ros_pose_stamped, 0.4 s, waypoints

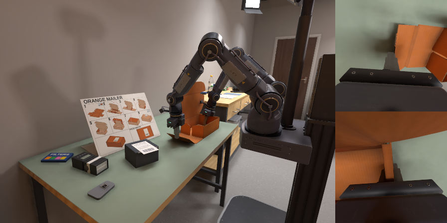R 484 -146 21, 23 -1 -97, -1 -100 0, 12. L 459 292 54, 1 -16 -99, 1 -99 16, 0. Base. Camera -45 1089 415, 57 -79 -23, -81 -59 2
right_pose: {position: {x: 0.4841, y: -0.1462, z: 0.0205}, orientation: {x: 0.993, y: -0.003, z: 0.117, w: 0.003}}
right_gripper: {position: 0.0122}
left_pose: {position: {x: 0.4587, y: 0.2924, z: 0.0536}, orientation: {x: 0.997, y: 0.003, z: 0.004, w: 0.080}}
left_gripper: {position: 0.0000}
base: {forward: 0.0000, left: 0.0000, turn_left: 0.000}

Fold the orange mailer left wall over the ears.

right_pose: {position: {x: 0.4866, y: -0.1429, z: 0.0145}, orientation: {x: 0.992, y: -0.007, z: 0.129, w: 0.001}}
right_gripper: {position: 0.0000}
left_pose: {position: {x: 0.4593, y: 0.2319, z: 0.0722}, orientation: {x: 0.989, y: 0.001, z: 0.002, w: 0.146}}
left_gripper: {position: 0.0369}
base: {forward: 0.0001, left: -0.0001, turn_left: 0.000}
